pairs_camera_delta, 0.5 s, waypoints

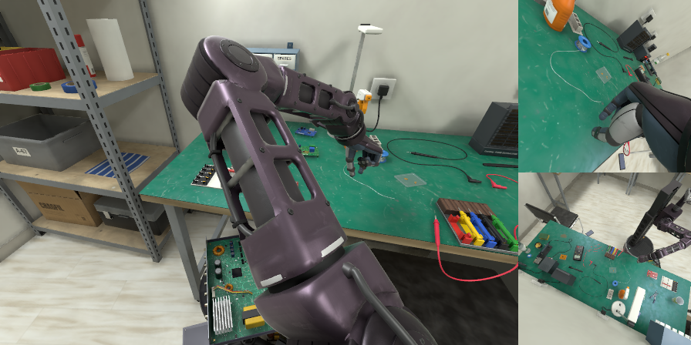R 249 -4 586, 6 87 49, 91 -25 32, 6, tips 12 26 105, 13 52 105, 5 37 62, -9 34 55, -18 33 50. Base. Head -54 36. Camera 444, -1 -82 -57

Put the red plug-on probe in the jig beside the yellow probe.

position x=-156 y=-38 z=+56 rotation rx=-0.5 ry=-27.2 rz=-18.9 grip=+1 thumb thumb_x=+0 thumb_y=+0 thumb_z=+0 index index_x=+0 index_y=+0 index_z=+0 middle middle_x=+0 middle_y=+0 middle_z=+0 ring ring_x=+0 ring_y=+0 ring_z=+0 little little_x=+0 little_y=+0 little_z=+0 | base forward=+0 left=+0 turn_left=+0.0
